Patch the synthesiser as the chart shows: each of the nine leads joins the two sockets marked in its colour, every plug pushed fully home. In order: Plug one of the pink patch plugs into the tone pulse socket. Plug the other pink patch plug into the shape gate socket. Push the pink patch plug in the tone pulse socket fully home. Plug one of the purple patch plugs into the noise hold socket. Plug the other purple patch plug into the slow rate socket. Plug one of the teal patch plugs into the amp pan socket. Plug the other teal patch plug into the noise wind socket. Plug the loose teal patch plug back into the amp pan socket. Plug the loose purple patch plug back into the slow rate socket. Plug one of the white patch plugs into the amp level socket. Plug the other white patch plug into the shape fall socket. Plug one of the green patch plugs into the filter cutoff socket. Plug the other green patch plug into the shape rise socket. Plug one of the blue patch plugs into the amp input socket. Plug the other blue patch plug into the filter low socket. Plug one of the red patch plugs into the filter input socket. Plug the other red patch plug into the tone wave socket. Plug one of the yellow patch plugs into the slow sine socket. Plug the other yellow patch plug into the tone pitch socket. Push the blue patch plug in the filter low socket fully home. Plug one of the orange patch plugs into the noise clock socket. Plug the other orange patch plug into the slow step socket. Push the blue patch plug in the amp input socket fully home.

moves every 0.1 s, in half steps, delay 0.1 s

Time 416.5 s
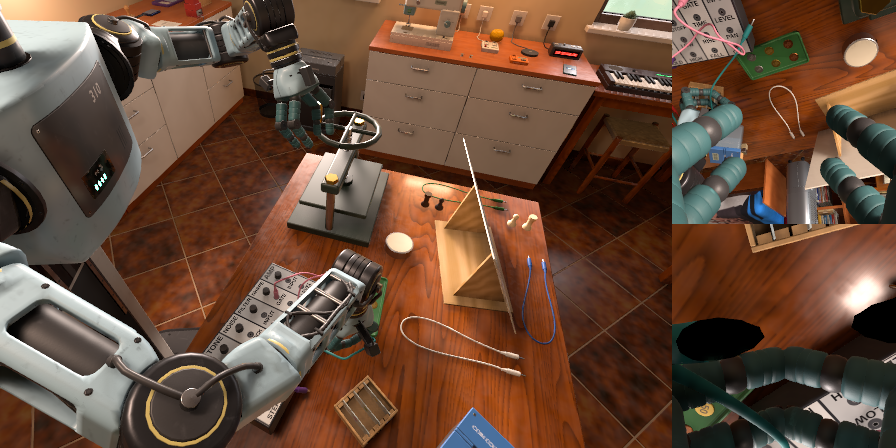C547 R514665328501600501410501457000t519496607i519505608m481505608r481495607e469587270 L494594399534590473562500579048t519532631i519468631m481468631r481531631e438579471

R488408539499518502500
R488408539500520500500
R485408535500524500500 L497502496
R485408531500528500500e515460514 L496512489498502499500
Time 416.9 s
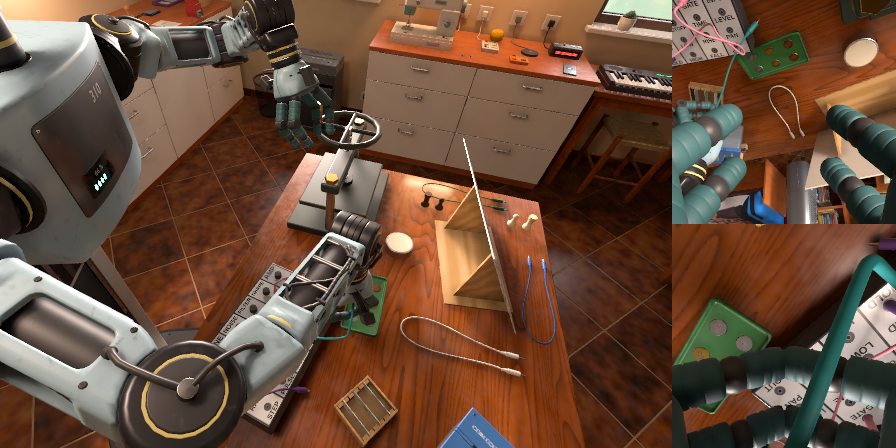C547 R512650335501600500406501466000t519496607i519505608m481505608r481495607e471582271 L494594399534590473562500579048t519532631i519468631m481468631r481531631e438579471

R484406523499532502500e513460511 L498538472495508496500
R482404518499536502500 L499566453493514492500
R480404514499536502500 L498590437488518488500
R479406510499532502500 L498602428486520487500
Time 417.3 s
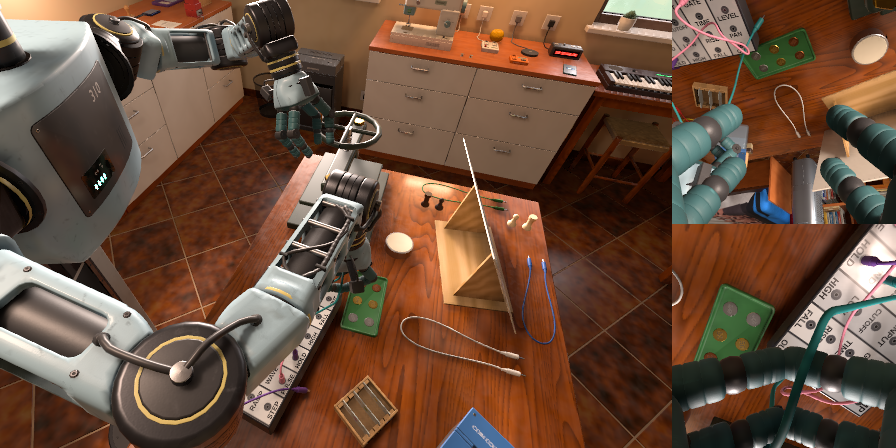C547 R510634340501600500401501483000t519496607i519505608m481505608r481495607e473575272 L494599395535589470564501576048t519532631i519468631m481468631r481531631e437582470

R483406503499522502500 L498608423485520486500
R486408497i500481480 L497612420485522486500
R491418496i500480478m500482482r500518482 L498614419485522486500
R495428497t500511490i500479476m500481482r500519482 L496610422486522487500
